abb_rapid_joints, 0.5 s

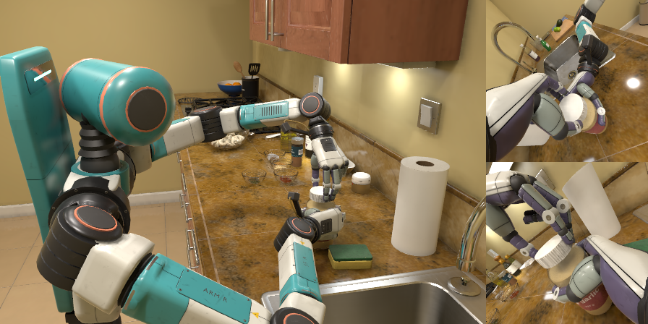R joints 65 22 -79 102 -1 -34 147, 566 175 87, 13 96 -24, 99 -13 1, 58, tips 16 10 122, 21 87 122, 4 80 122, -12 82 120, -28 86 105. L joints 96 45 -79 82 118 -78 -49, 564 154 152, -1 0 -100, -8 100 0, 50, tips 19 -15 122, 24 -81 123, 5 -78 123, -8 -29 64, -17 -31 57. Torso joints 381. Camera 175 -769 587, 18 92 -34, 98 -20 -1
T_ROB_R: MoveAbsJ [64.7,22.3,-79.0,101.6,-0.7,-34.3,147.1], vmax, fine, tool0;
T_ROB_R: g_MoveTo 58.0;
T_ROB_R: Set_thumb [15.6,10.3,122.0];
T_ROB_R: Set_index [21.4,86.8,122.4];
T_ROB_R: Set_middle [4.0,79.9,122.2];
T_ROB_R: Set_ring [-12.4,82.2,119.7];
T_ROB_R: Set_little [-27.9,86.4,105.2];
T_ROB_L: MoveAbsJ [96.1,45.4,-79.3,81.6,117.5,-77.9,-49.2], vmax, fine, tool0;
T_ROB_L: g_MoveTo 50.2;
T_ROB_L: Set_thumb [19.4,-14.5,122.3];
T_ROB_L: Set_index [24.0,-81.1,123.2];
T_ROB_L: Set_middle [5.2,-78.2,123.1];
T_ROB_L: Set_ring [-8.2,-28.6,64.1];
T_ROB_L: Set_little [-17.4,-31.0,56.6];
Set_torso [381.4];

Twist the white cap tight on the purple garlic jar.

T_ROB_R: MoveAbsJ [65.1,22.7,-79.2,101.5,-0.2,-32.9,146.8], vmax, fine, tool0;
T_ROB_R: g_MoveTo 43.5;
T_ROB_R: Set_thumb [10.7,45.2,114.0];
T_ROB_R: Set_index [21.0,67.6,122.5];
T_ROB_R: Set_middle [4.0,76.2,121.3];
T_ROB_R: Set_ring [-12.5,76.8,119.4];
T_ROB_R: Set_little [-26.6,80.2,106.9];
T_ROB_L: MoveAbsJ [96.9,43.4,-80.3,78.0,120.6,-81.7,-56.6], vmax, fine, tool0;
T_ROB_L: g_MoveTo 34.9;
T_ROB_L: Set_thumb [7.2,-54.7,106.3];
T_ROB_L: Set_index [22.5,-60.2,121.1];
T_ROB_L: Set_middle [6.2,-57.2,116.4];
T_ROB_L: Set_ring [-8.6,-28.8,62.6];
T_ROB_L: Set_little [-16.5,-30.6,58.1];
